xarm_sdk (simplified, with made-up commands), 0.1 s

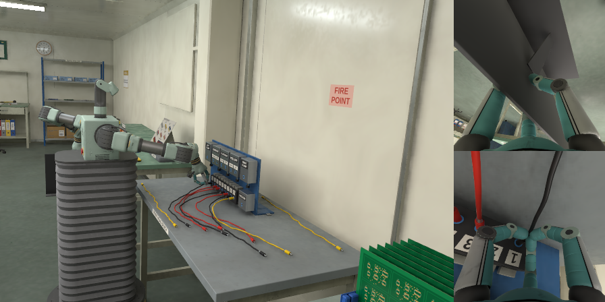R 612 -70 42, 43 1 -90, 1 100 1, 1, tips 0 -11 132, 7 5 131, -3 5 131. L -65 678 51, -2 25 -97, 3 -97 -25, 0, tips 0 7 146, 5 -6 146, -4 -6 145. Base. Camera -179 -2113 650, 40 90 -18, 91 -40 6
right.set_servo_cartesian([612.4, -70.4, 42.3, 179.2, 25.5, 178.9])
right.set_gripper_position(9)
right.move_thumb(0.0, -10.8, 132.4)
right.move_index(7.1, 5.5, 131.1)
right.move_middle(-3.5, 5.4, 130.6)
left.set_servo_cartesian([-65.4, 677.8, 51.0, -165.3, 0.4, 2.1])
left.set_gripper_position(0)
left.move_thumb(0.0, 6.8, 146.5)
left.move_index(4.7, -6.1, 146.3)
left.move_middle(-4.3, -6.3, 145.2)
base.move(0.0, 0.0, 0.0)

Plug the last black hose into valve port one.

right.set_servo_cartesian([623.5, -72.4, 43.5, 179.3, 25.9, 178.8])
right.set_gripper_position(57)
right.move_thumb(0.0, 7.3, 117.9)
right.move_index(-13.7, -7.6, 110.5)
right.move_middle(13.4, -7.8, 111.5)
left.set_servo_cartesian([-64.9, 677.0, 54.6, -165.1, 0.5, 2.1])
left.set_gripper_position(343)
left.move_thumb(0.0, -30.7, 114.1)
left.move_index(-35.4, 20.8, 97.1)
left.move_middle(33.6, 19.7, 99.0)
base.move(0.1, 0.1, 0.0)
